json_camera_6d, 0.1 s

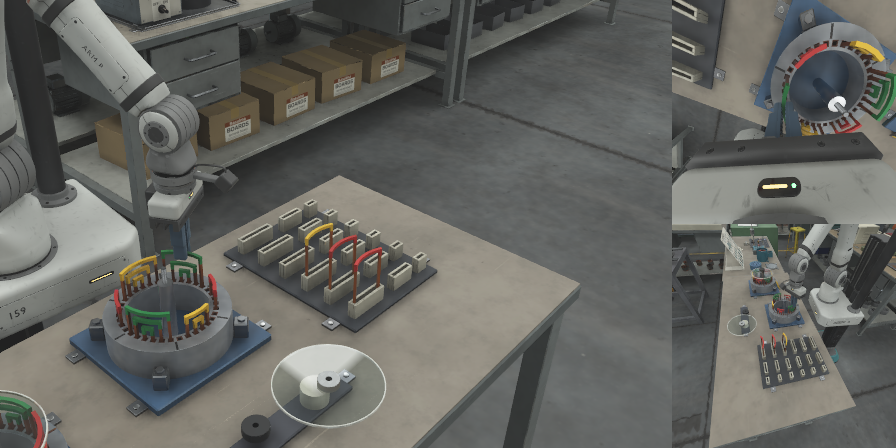R -249 42 1212, -3 84 55, -19 53 -82, 4. Camera 1675, 3 -84 -54
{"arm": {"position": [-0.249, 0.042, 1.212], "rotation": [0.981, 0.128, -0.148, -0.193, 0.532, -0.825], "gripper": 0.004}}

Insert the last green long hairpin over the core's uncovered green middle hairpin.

{"arm": {"position": [-0.249, 0.052, 1.218], "rotation": [0.981, 0.128, -0.147, -0.193, 0.532, -0.824], "gripper": 0.000}}
